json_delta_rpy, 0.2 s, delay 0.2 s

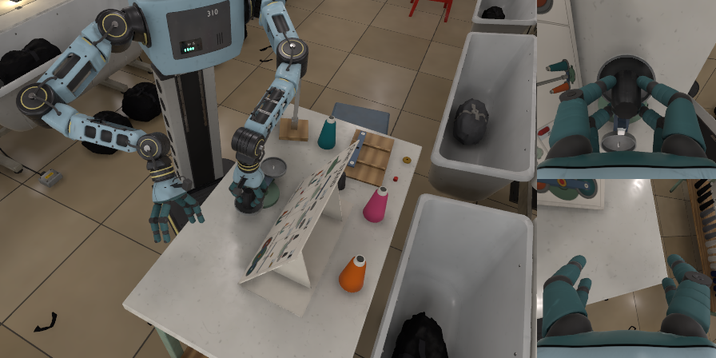R 542 -287 131, 64 -7 -77, 34 -87 36, 106, tips 18 -61 131, 19 61 131, -19 61 131, -19 -61 131. L 503 -58 76, 0 0 -100, -79 -61 0, 25, tips 19 20 130, 19 -21 131, -19 -14 130, -19 13 130. Base. Camera 1119 -397 942, -56 37 -74, 52 85 3

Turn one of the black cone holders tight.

{"left": {"position": {"x": 0.5, "y": -0.6, "z": 0.0}, "rotation": {"roll": 0.2, "pitch": -0.4, "yaw": -23.3}, "grip": 0.09}}
